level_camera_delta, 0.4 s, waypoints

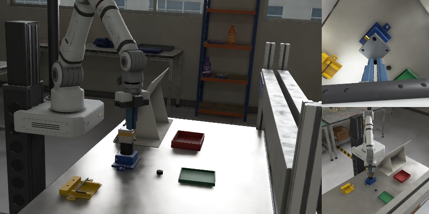R -81 400 1256, 1 100 -1, 80 0 60, 7. Base. Camera 1349, 1 25 97, 100 -5 0

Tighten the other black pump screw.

R499500501501600499493
